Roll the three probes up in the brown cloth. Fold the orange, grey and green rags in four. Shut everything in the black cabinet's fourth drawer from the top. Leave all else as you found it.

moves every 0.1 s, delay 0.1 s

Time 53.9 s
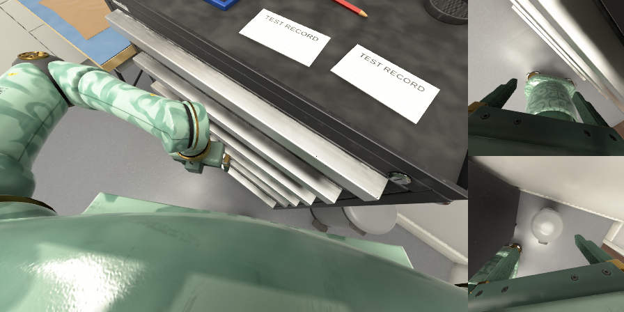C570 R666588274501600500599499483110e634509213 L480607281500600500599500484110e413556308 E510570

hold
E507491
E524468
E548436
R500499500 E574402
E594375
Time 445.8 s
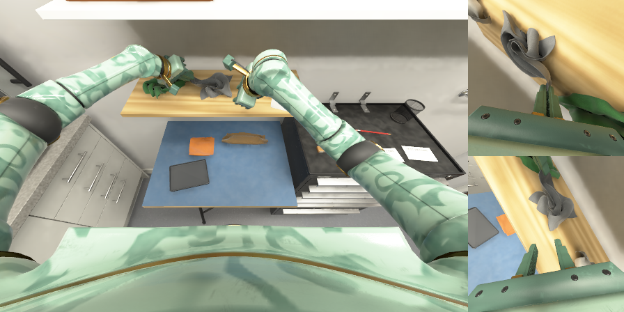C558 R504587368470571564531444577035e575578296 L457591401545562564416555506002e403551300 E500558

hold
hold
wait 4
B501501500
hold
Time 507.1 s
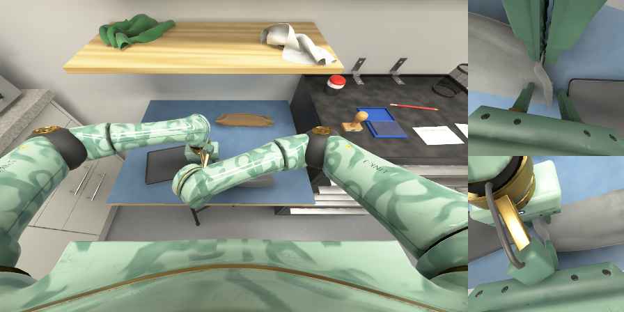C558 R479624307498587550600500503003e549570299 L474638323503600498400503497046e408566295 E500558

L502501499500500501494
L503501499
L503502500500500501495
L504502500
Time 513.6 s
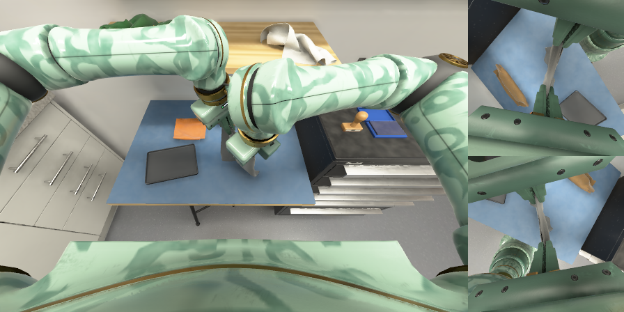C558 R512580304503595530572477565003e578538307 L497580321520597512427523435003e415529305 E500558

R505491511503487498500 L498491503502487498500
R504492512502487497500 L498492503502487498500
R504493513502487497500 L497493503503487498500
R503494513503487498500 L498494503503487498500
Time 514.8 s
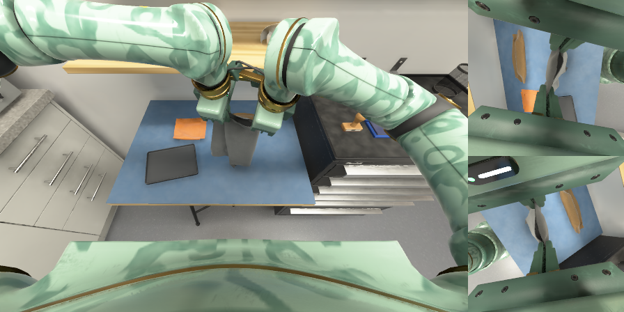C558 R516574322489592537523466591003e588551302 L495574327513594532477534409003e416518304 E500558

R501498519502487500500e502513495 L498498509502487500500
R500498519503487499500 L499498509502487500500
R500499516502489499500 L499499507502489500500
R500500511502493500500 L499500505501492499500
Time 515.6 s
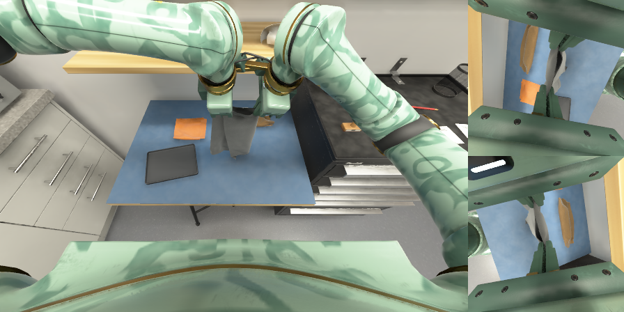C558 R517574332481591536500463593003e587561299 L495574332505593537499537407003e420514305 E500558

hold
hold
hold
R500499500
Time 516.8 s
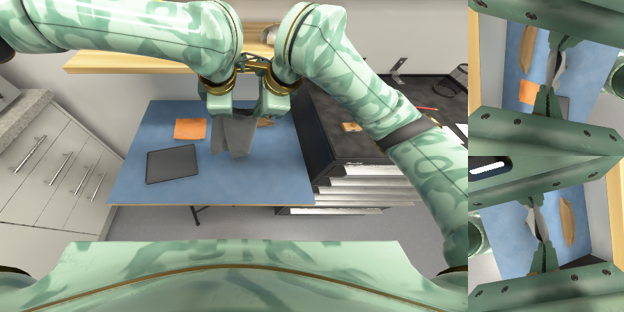C558 R517574330481592534500465594003e587560299 L495573330505593535499535406003e420514304 E500558

R500498471490500500500e506487502 L500498470489500500500
R500499468488500500500 L499499468488500500500
R500499468487500500500 L499499468488500500500
R500499468487500500500 L499500468487500500500
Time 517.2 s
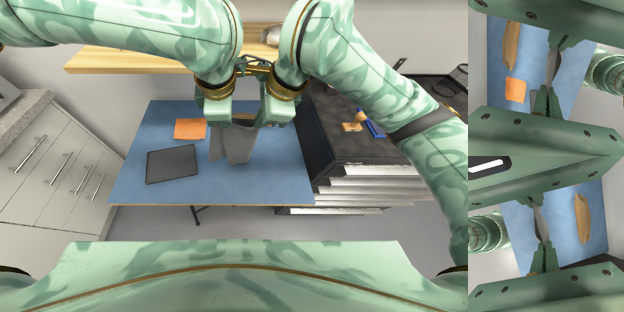C558 R516573318481596521501479598003e590554300 L494573319506598521499521402003e420512304 E500558

R500499469488500500500 L500500468487500500500
R500500469488500500500e502494501 L500500468487500500500
R499500469487500500500e501497501 L499500469487500501500
R499500469487500500500e501498500 L499501469487500501500
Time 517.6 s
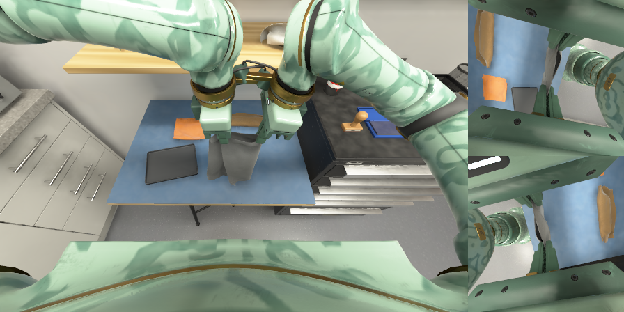C558 R516573305481598504501496600003e592549300 L494573305506600503499503400003e420510303 E500558

R500501470487500500500e501498499 L499500470488500500500
R500501469487500500500e501501499 L499501470487500500500
R499501471487500500500 L499501471487500500500
R499501477490500500500 L500501476490500500500
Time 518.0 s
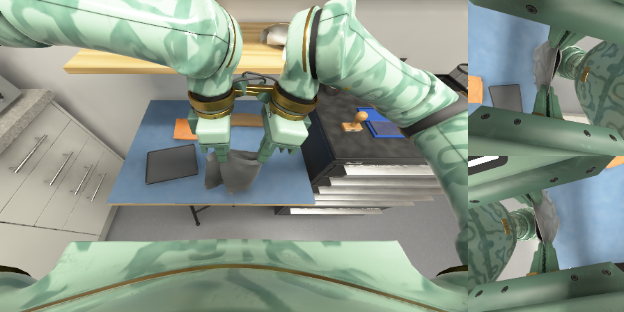C558 R516574293480597486501515599003e592549300 L494574293505599485499485401003e419511303 E500558

R500501483493500500500 L500501483493500500500
R500500490496500500500 L499500491496500500500
hold
L500500499
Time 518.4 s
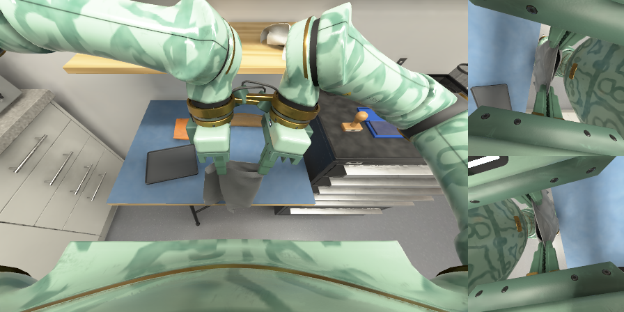C558 R516574287480595477501523597003e592550300 L494574287505597476499476403003e419513304 E500558

hold
hold
hold
hold
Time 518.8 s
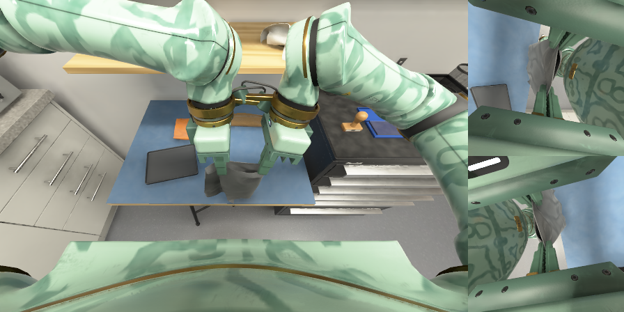C558 R515574287480595477501524597003e592550300 L494574287505597476500476403003e419513304 E500558

R500503504 L500503504
R500507508502499500500 L500506508502500500500
R500511513503499500500 L500511513503500500500
R500513516504499500500 L500513516504500500500
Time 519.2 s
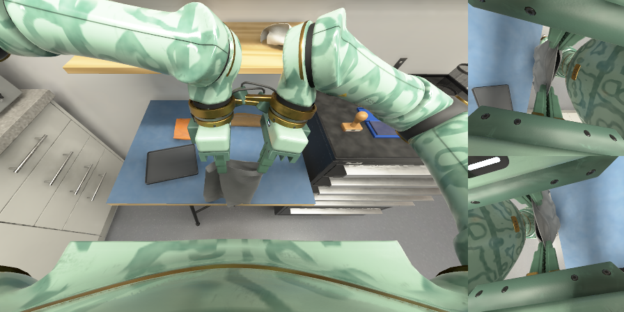C558 R515576289481596478500522598003e592551300 L494576289505597478499478402003e419514304 E500558

R500514518505500500500 L500514518505500500500
R500515518506500500500e498516496 L500515518506500500500
R500515518507500500500 L500515518507500500500
R500515518507500500500 L500515519507500500500e501514503
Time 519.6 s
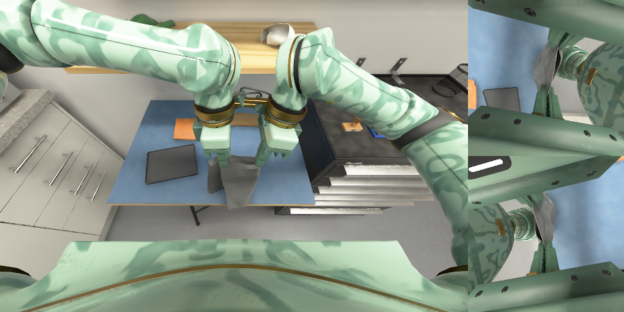C558 R516582297481597485500515599003e592556298 L494582297505599485499485401003e420517305 E500558

R500514518507500500500 L500515518507500500500e499512502
R500515519507500500500 L500515518507500500500e501511502
R500514519507500500500 L500514518507500500500
R500516518507500500500 L500515518507500500500
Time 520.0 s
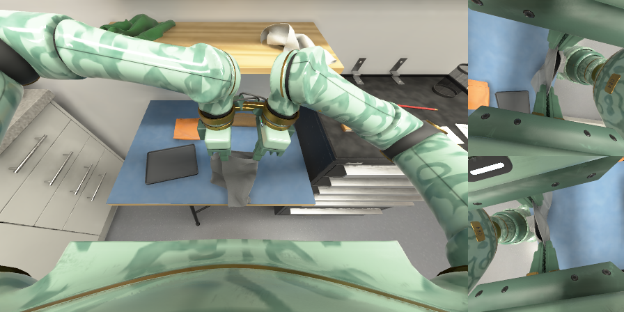C558 R516589305481598495500505600003e591562296 L494589305505600494499495400003e420522306 E500558

R499515518507500500500 L500514519507500500500
R499515518507501500500 L500515518507500500500
R500514518507501500500e494520490 L501515517507500499500
R500515518507500500500e494521489 L501515518507500499500
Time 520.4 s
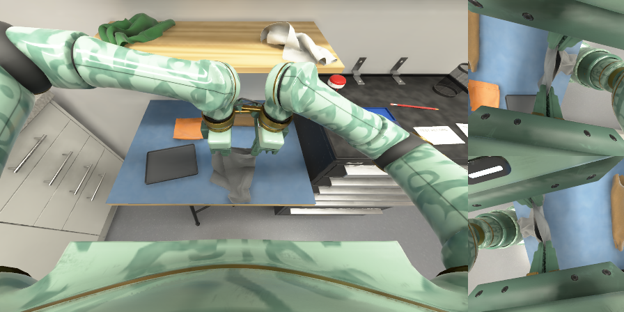C558 R516595313481598504500496600003e590569294 L494595313505600504499504400003e420526307 E500558

R500516517507500500500e494520489 L500515518507500500500
R499516517507500500500 L500515518507500500500
R499515518506500500500 L500515517506500500500
R500515517506500500500 L500516517505500500500
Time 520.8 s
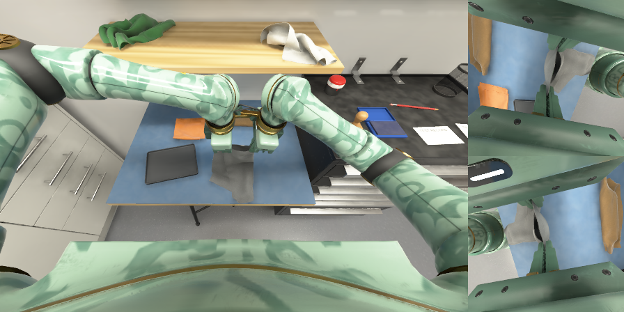C558 R516602320481597513500487599003e587577289 L494602321505599513499513401003e421532307 E500558

R500515517506500501500 L500516516505499500500
R500516516505500501500 L500515516505500500500
R500516516505500500500 L500515516505500499500
R499516516505500500500e491514490 L500516517505500499500
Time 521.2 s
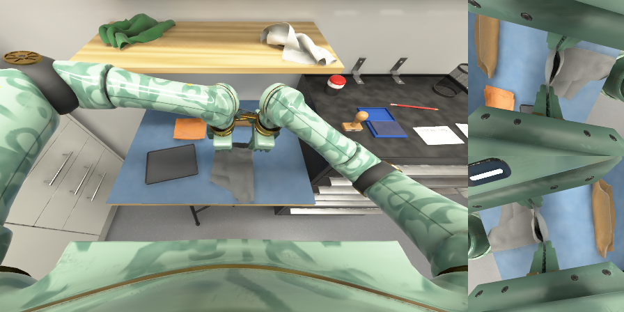C558 R516609328481596520500480598003e584584285 L494609328505598520499520402003e422537307 E500558

R499516517505500500500e491513490 L500516517505500500500
R500516516505500500500 L500516516505500500500
R500516516505500500500 L500516515505500500500
R499516515505501501500 L500517515505500500500
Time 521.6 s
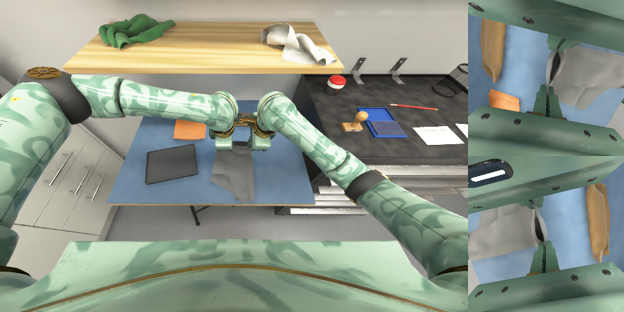C558 R516616335482595526500474596003e581589282 L494616335505596526499526404003e423543307 E500558

R499516515504501501500 L500517515504500500500
R500517514503500500500 L500517514
R500518514 L500517513501500499500
R499518513 L500517513
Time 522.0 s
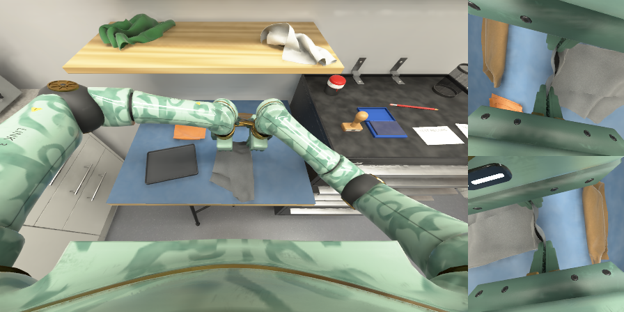C558 R516624341482594530500469595003e579591280 L494624341505595530499530405003e425548306 E500558

R499517513 L500518513
R499517512 L500517513
R500514510 L500514509
R500510507 L500510506
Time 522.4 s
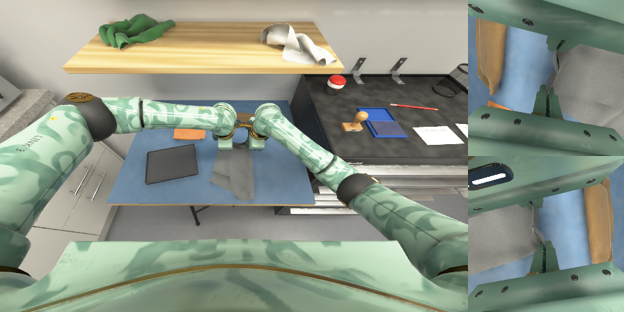C558 R516632347482594530500469595003e577591280 L494632347505595530500530405003e428554306 E500558

L500505503
R500501500
hold
hold
L500499500500500500513
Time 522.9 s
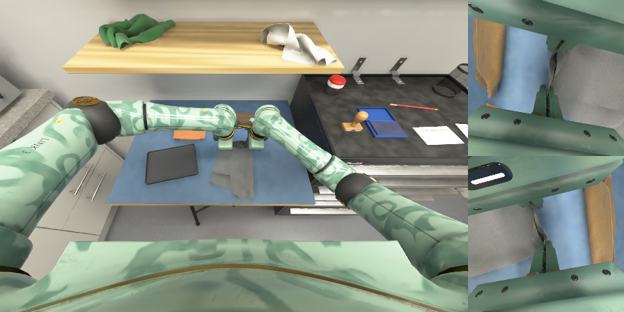C558 R516634348481593530500469595003e576592280 L494634348506595530500530405003e429556305 E500558

L500500501500500500523
L500500502
L500499501500500500504
L500499501
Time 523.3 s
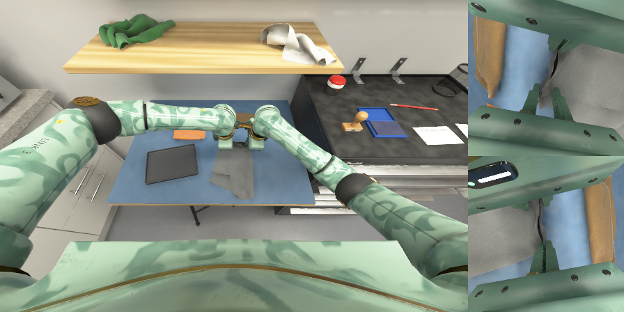C558 R516634348481593530500469595003e576592280 L494634349505595530500530405026e429556305 E500558

hold
hold
hold
L499500504501500500500
L497501510501500499500
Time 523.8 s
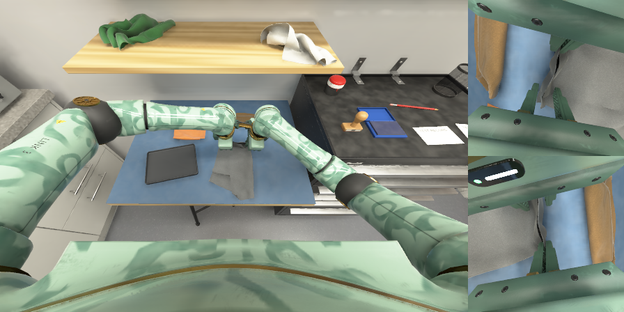C558 R516634348481593530500469595003e576592280 L494634349506595530500530405030e429556305 E500558

L496501518502501498500
L496501523504501497500
L497501522505501497500
L497499517505501497497
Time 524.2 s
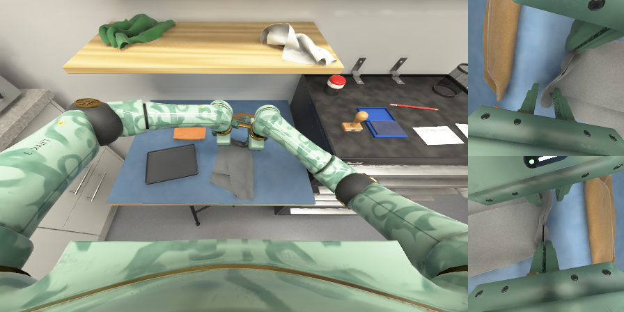C558 R516634348481593530500469595003e576592280 L493634356508594533500533406030e429557305 E500558

L495491509505501497500
L492484500504501498496
L490481494503501498500
L491482491501500498500
